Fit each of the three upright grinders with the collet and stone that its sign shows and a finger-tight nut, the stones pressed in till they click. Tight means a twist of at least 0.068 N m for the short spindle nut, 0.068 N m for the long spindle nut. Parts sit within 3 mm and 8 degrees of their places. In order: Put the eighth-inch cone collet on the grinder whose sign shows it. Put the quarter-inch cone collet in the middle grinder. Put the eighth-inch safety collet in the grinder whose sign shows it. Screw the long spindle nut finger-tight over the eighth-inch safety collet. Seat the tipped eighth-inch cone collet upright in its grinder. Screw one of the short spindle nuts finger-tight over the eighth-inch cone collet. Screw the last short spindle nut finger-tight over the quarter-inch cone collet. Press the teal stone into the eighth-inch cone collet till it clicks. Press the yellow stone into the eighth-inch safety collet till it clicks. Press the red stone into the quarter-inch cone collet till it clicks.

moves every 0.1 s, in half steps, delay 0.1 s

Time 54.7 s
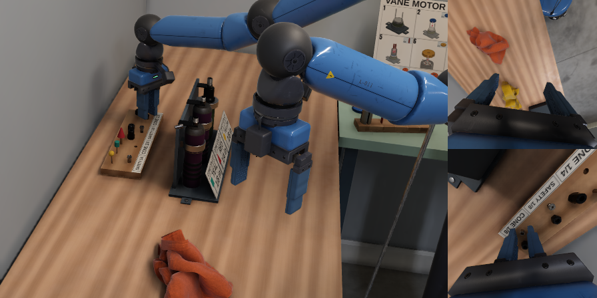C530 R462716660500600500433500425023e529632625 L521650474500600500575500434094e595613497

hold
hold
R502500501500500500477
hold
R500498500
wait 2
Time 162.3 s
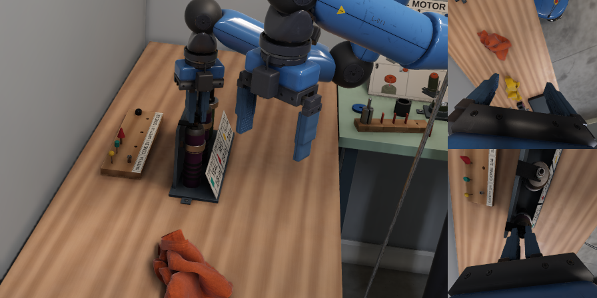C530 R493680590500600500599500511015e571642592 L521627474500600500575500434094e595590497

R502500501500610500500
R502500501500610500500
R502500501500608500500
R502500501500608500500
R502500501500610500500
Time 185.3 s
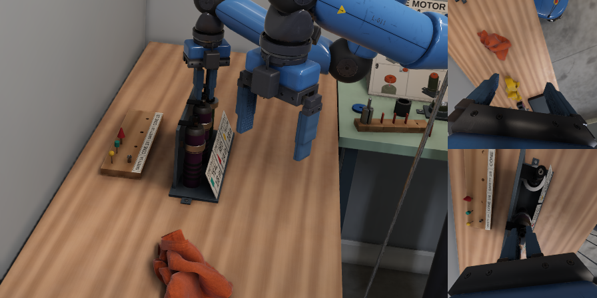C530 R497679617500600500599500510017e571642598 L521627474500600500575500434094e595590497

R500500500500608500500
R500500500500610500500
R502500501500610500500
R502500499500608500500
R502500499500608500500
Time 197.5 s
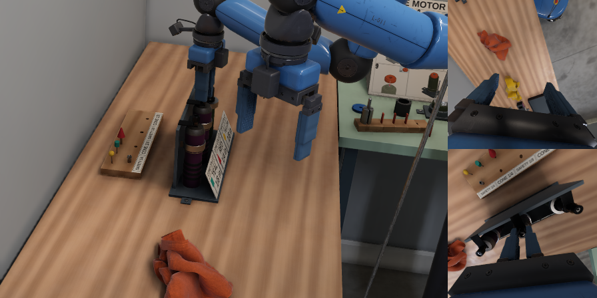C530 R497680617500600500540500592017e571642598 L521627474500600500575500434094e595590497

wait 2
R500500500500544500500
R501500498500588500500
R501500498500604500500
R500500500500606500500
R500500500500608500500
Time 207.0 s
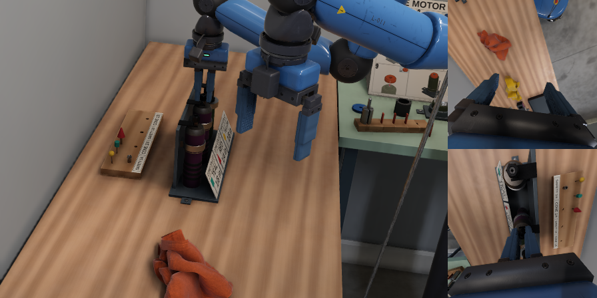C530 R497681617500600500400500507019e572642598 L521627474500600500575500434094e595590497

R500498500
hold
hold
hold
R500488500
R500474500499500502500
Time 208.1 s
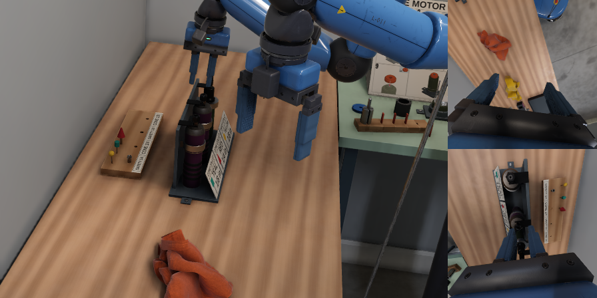C530 R492670616492600502400492501026e567641599 L522627474500600500575500434094e595590497

R428520495498468485500
R420528495497466489500
R420532495499464496500
R423534494500464500500
R423534494499464502500
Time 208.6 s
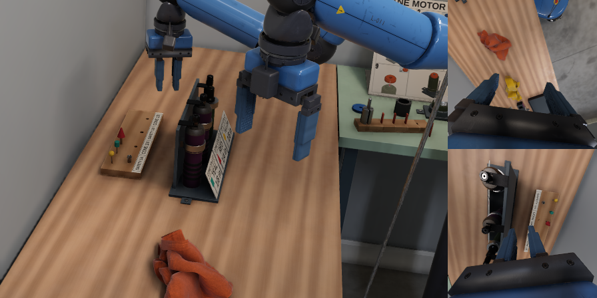C530 R472677615501600500405501470026e547631601 L521627474500600500575500434094e595590497

R424534496499464502500
R426534497499466502500
R437530496501472502500
R449524495501476502500
R467514498499484502500
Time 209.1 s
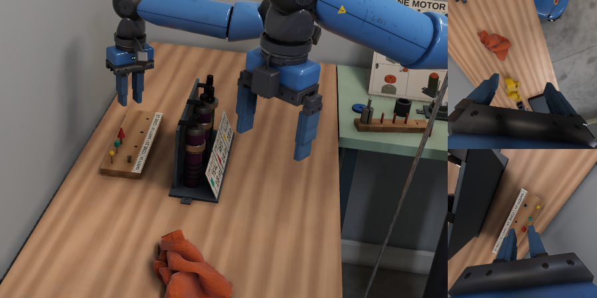C530 R452686613501600500418501442026e529618602 L521627474500600500575500434094e595590497

R482506499499492502500
R492502500499496502500
hold
hold
hold
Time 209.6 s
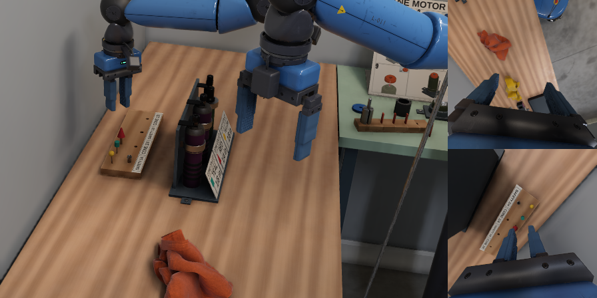C530 R449687613500600500422500437026e526615602 L521627474500600500575500434094e595590497

hold
R500510500e502512499 L500510500e500510500
R502526501e502528499 L500526500e500526500
R502540501e500540500 L500540500e500538500
R500548500e498540499 L500548500e502544501
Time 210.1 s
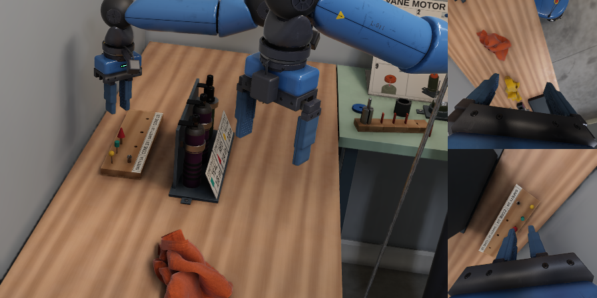C530 R449692613500600500422500437026e526620602 L521631474500600500575500434094e595595497

R498550499e498538499 L500550500e502546501
R500544500e500540500 L500546500e502544501
R500536500e502542499 L502536501e500540500
R502522501e504542499 L502522501e498532499
hold
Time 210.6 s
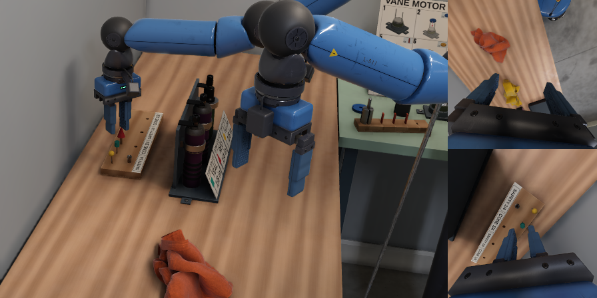C530 R449704613500600500422500437026e527631602 L521643474500600500575500434094e595607497

hold
hold
hold
hold
R498508499
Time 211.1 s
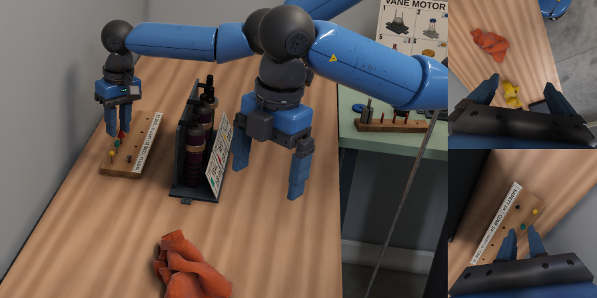C530 R449704613500600500422500437026e527632602 L521643474500600500575500434094e595607497

R498518499
R500528500
R500532500
R500528500
R498518499
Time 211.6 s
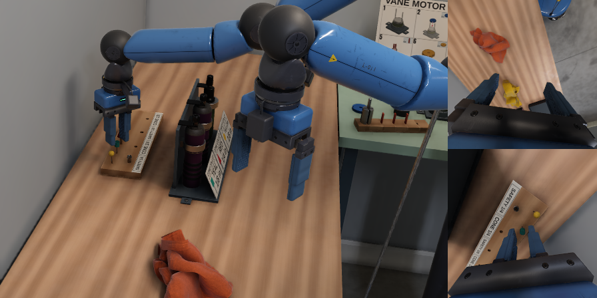C530 R448711613500600500422500437026e524628602 L521644474500600500575500434094e595607497

R500510500
R500504500
R500502500
hold
hold
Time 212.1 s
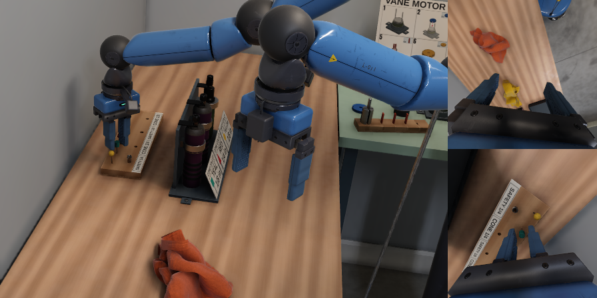C530 R448713613500600500422500437026e522627602 L521644474500600500575500434094e595607497

R502500501500500500474
hold
hold
R500498500
hold
hold
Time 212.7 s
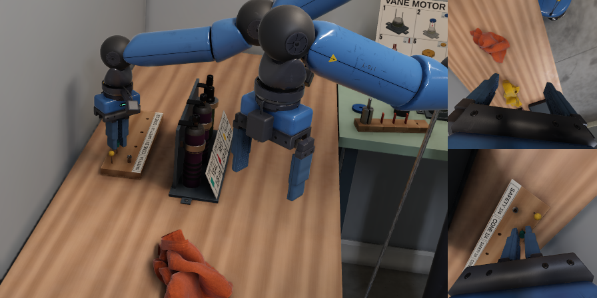C530 R448713613500600500422500437010e523627602 L521644474500600500575500434094e595607497

hold
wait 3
R500496500 L500496500
R500484500e500486500 L500484500e500484500
R500468500e500470500 L502468501e500468500
R500452500e504466499 L502454501e500458500
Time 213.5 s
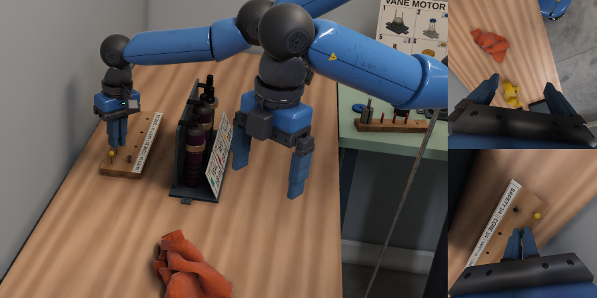C530 R448710613500600500422500437010e523624602 L521641474500600500575500434094e595603497

R502448501e509470498 L502450501e498456499
R502456501e504466499 L502454501e500458500
R502464501e500462500 L500462500e500462500
R500464500e500462500 L500466500e500464500
R500462500e500462500 L500464500e500462500
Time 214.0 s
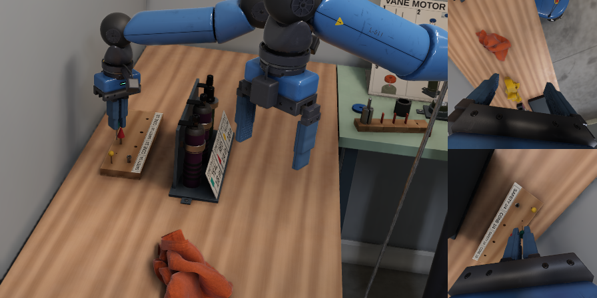C530 R448698613500600500422500437010e524614602 L521629474500600500575500434094e594592497

R500462500e500460500 L500462500e500462500
R502470501e496456499 L502468501e502464501
R502484501e494462500 L502484501e502478501
Re496484501
hold
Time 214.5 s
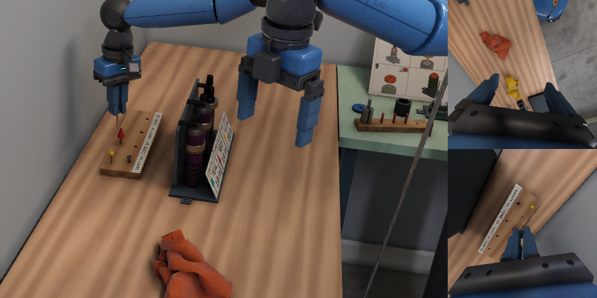C530 R448691613500600500422500437010e523605602 L521622474500600500575500434094e595585497

hold
hold
R502486499
R505470497500498500500
R517456493500490500500
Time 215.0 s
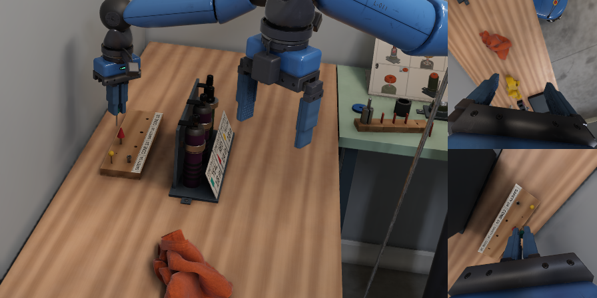C530 R448689613500600500422500437010e525608602 L521622474500600500575500434094e595585497

R529444486500484500500
R547440476500476500500
R562440468500468500500
R572448463501462498500
R577458460501462498500
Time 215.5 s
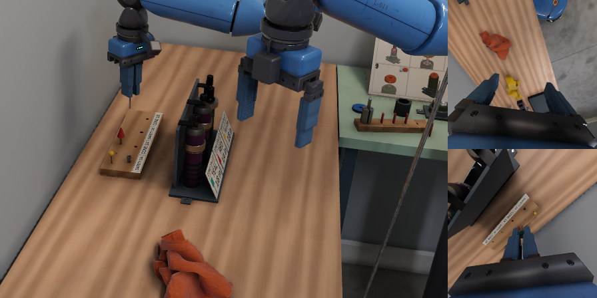C530 R460674607499600500438499422010e541623598 L521622474500600500575500434094e595585497

R582470458501462498500
R584476456501462498500
R586480457499464504500
R585484459501466511500
R578486463501468511500
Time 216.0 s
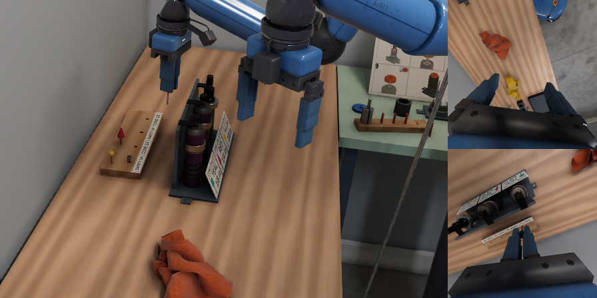C530 R482666596496600500469499405010e563635593 L521622474500600500575500434094e595585497

R563488471502474509500
R542494479500482506500
R525498487501490504500
R512500493
R502500499500498500500
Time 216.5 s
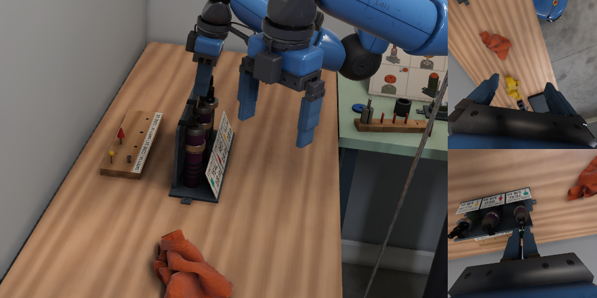C530 R496664589489599500486499401010e575638592 L521622474500600500575500434094e595585497

hold
hold
hold
hold
hold
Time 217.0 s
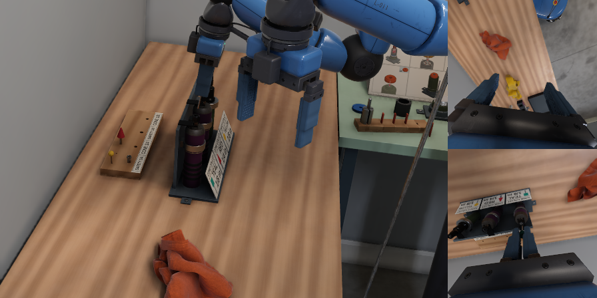C530 R495664589489599500487498401010e575638592 L521622474500600500575500434094e595585497

hold
R497510503499500496500
R494520505500500492500
R493522504500500492500
R493520502500500492500
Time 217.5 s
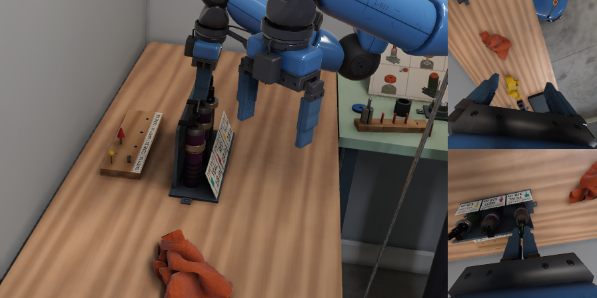C530 R494667590494600500487499401010e573637592 L521622474500600500575500434094e595585497

R498516501500500492500
R499512502500500494500
R499508502
R500502500
hold
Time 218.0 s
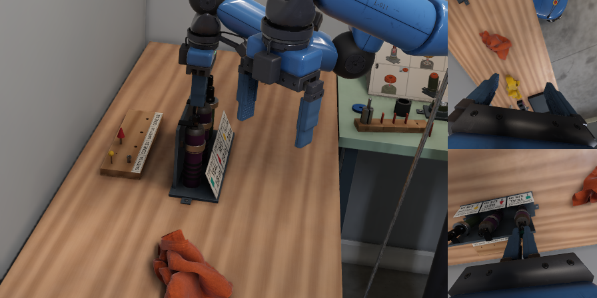C530 R494670590498600500487500401010e571637592 L521622474500600500575500434094e595585497

hold
R500506500501500498500
R498512501499500496500
R498518501
R500520500
R502520501
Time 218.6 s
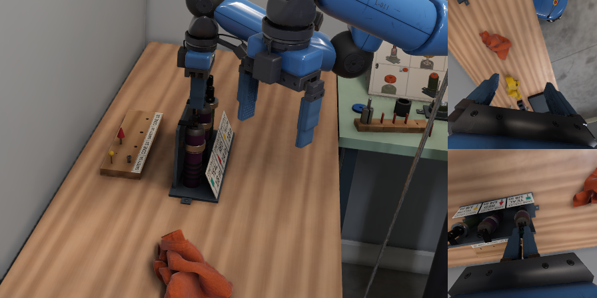C530 R493673590500600500487500401010e570637592 L521622474500600500575500434094e595585497

R502520501
hold
R502516501
hold
hold
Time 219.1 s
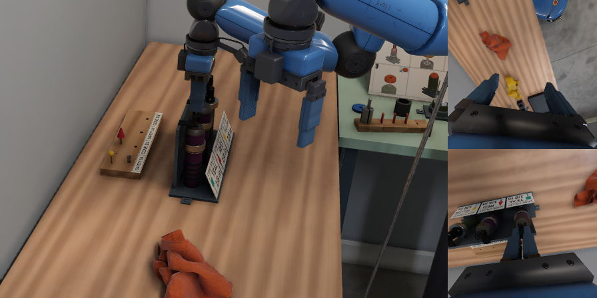C530 R493674590499600500487500401010e570637592 L522621474500600500575500434094e595585497

R500510500
R500506500
R500502500
R500500500500500500514
R500498500
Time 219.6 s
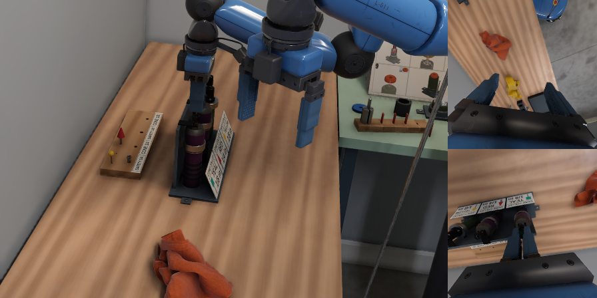C530 R493674590500600500487500401010e570637592 L521622474500600500575500434094e595585497

hold
hold
hold
hold
R500486500
R500472500501500504500
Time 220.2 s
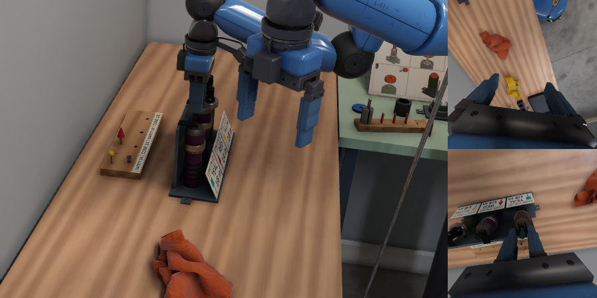C530 R493674590500600500487500401024e570637592 L521622474500600500575500434094e595585497

R495456503500500513503
R488448505501500519500
R476462510
R461486513500500500500
R436512518500500487503
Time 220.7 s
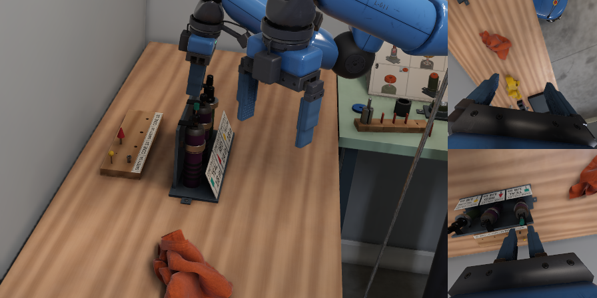C530 R489663592490600500487499401027e567636592 L522621474500600500575500434094e595585497

R416528521499500481500
R406538522500500487500
R401544523
R403544523
R410540521
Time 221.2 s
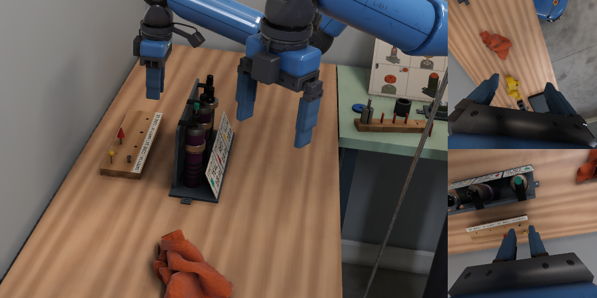C530 R465673598501600500487500401027e542624595 L521622474500600500575500434094e595585497

R421534518
R435528514
R455520510
R473512507
hold
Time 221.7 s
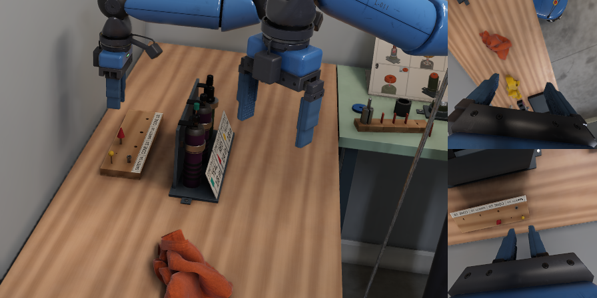C530 R448681601500600500487500401027e526610597 L521622474500600500575500434094e595585497

hold
hold
R500500500
hold
hold
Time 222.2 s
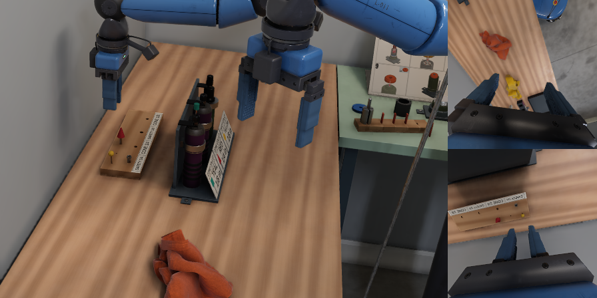C530 R447681602500600500487500401027e526609597 L521622474500600500575500434094e595585497

hold
R502508501e498506499 L500508500e500508500
R502522499e498520499 L502522501e500522500
R500536500e498532499 L502538501e502536501
R500548500e496536499 L500548500e502544501
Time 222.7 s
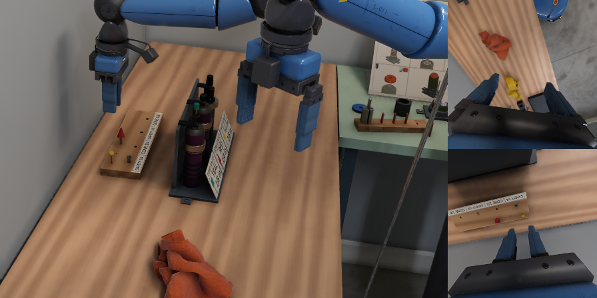C530 R447685602500600500487500401027e525613597 L521625474500600500575500434094e595590497

R500544500e498536499 L500546500e500542500
R500538500e498536499 L500538500e500538500
R500534500e500538500 L500534500e500536500
R502536501e500538500 L502534501e498538499
R502538501e500538500 L502536501e500538500
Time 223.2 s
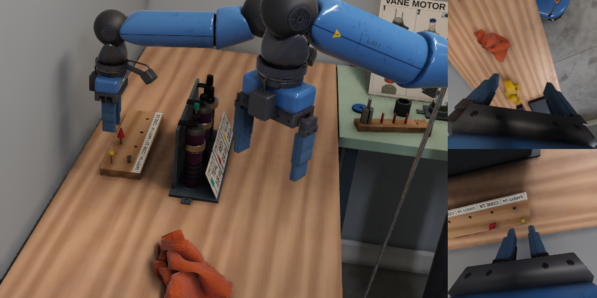C530 R446697602500600500487500401027e525623597 L521637474500600500575500434094e595600497

R502536501e500538500 L500536500e500538500
R500530500e500538500 L500532500e498534499
R500518500e502536499 L500518500e498528499
hold
hold
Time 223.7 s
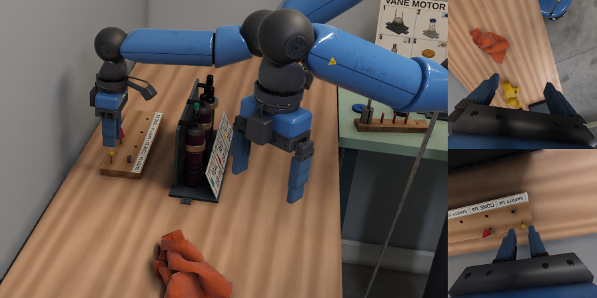C530 R447704602500600500487500401027e526632597 L521645474500600500575500434094e595608497

hold
hold
hold
R500508500
R501518498
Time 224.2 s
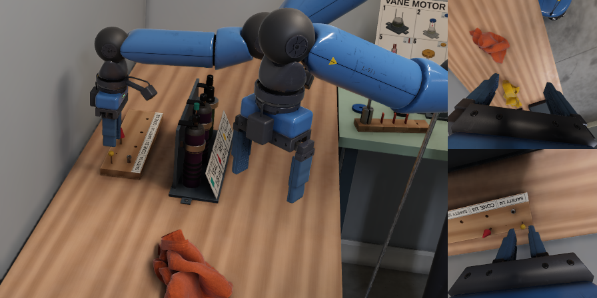C530 R447704602500600500487500401027e525632597 L521645474500600500575500434094e595608497

R501528498
R500532500
R500526500
R500516500
R500512500
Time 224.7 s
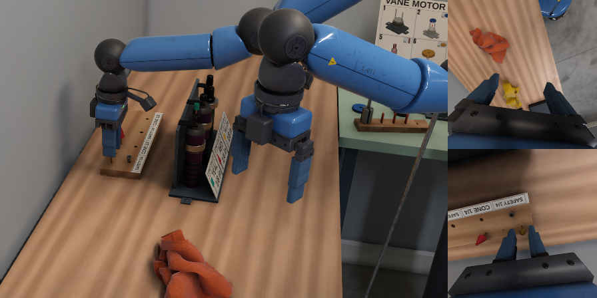C530 R447711601500600500487500401027e523629597 L521645474500600500575500434094e595608497

hold
R500502500
hold
R500498500500500500473
hold
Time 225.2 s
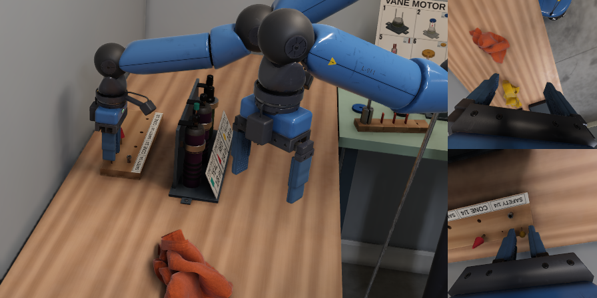C530 R447713601500600500487500401027e522628597 L521645474500600500575500434094e595608497

hold
hold
hold
hold
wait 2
R500496500 L500496500
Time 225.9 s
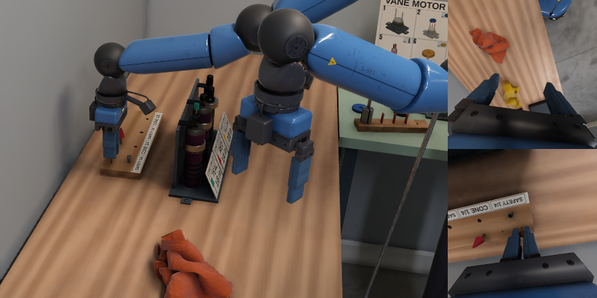C530 R446713601500600500487500401011e522628597 L521645474500600500575500434094e595608497

R500484500e498484499 L500484500e500484500
R502468501e498466499 L502468501e500468500
R502454501e502458501 L502454501e500456500
R502446501e504462499 L502446501e498452499
R502448501e502462499 L502448501e498454499
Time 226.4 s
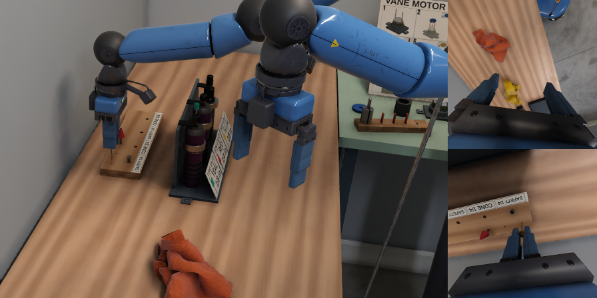C530 R446703601500600500487500401011e523620597 L521635474500600500575500434094e594599497

R502454499e500460500 L500454500e500458500
R500458500e500458500 L500460500e500458500
R500458500e500458500 L500458500e500458500
R502464501e496454501 L500464500e502462501
R502478501e492456500 L500478500e502472501
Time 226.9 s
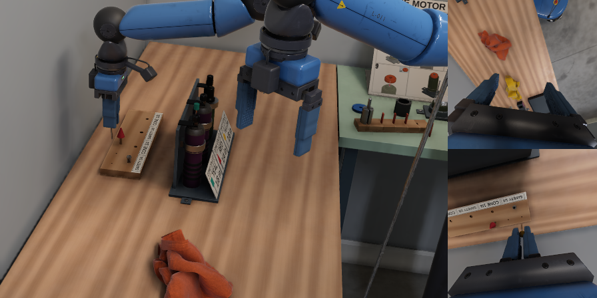C530 R447691601500600500487500401011e523608597 L521623474500600500575500434094e595587497

Re494478500 L502494501
R500500500
hold
hold
hold
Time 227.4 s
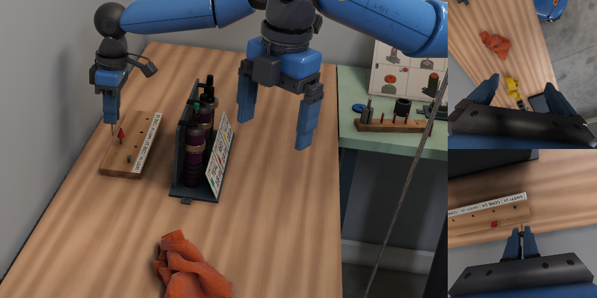C530 R447691601500600500487500401011e522606597 L521623474500600500575500434094e595586497

R502486501
R503472503
R516456511
R529444521
R550446536
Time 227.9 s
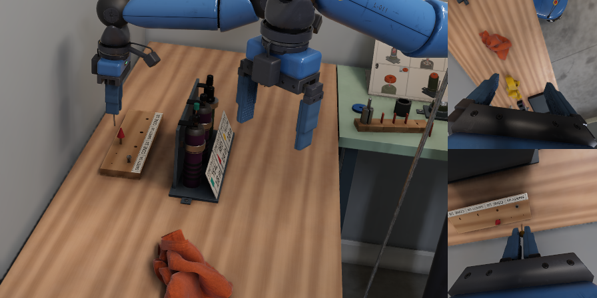C530 R450682604499600500487500401011e529613598 L521623474500600500575500434094e595586497

R565454547
R578464555
R582470560
R584474563
R584476563
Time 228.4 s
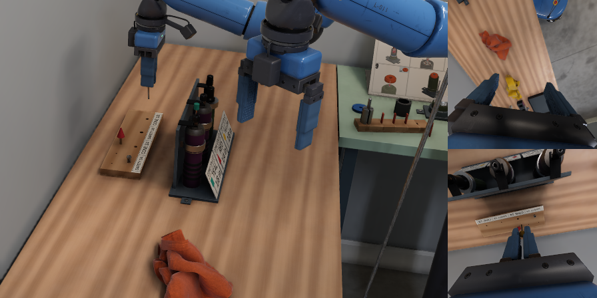C530 R470672619499600500487500401011e547627602 L521622474500600500575500434094e595586497

R584478563
R584478563
R582480560503500503500
R580480555506500508500
R570484546505500510500
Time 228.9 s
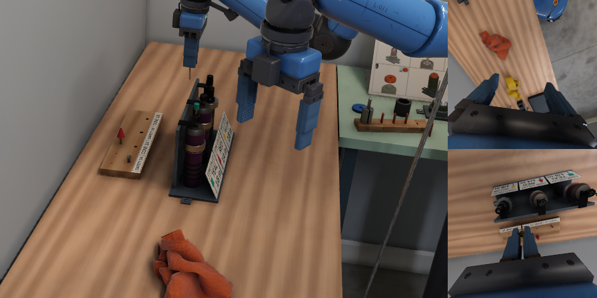C530 R492666635496600502487501401011e564634605 L521622474500600500575500434094e595586497

R554486535506500508500
R536490525
R521496515502500501500
R508500507502500501500
hold
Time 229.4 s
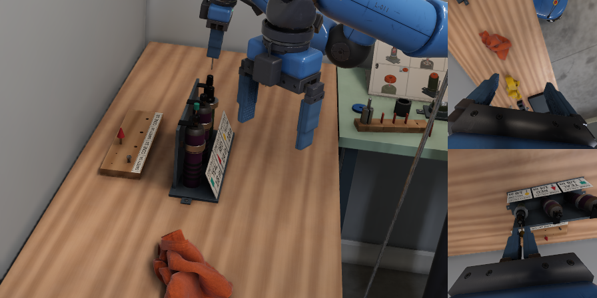C530 R501663641491600505487504401011e571637604 L521622474500600500575500434094e595586497

hold
hold
hold
hold
hold
R497510503497500497500
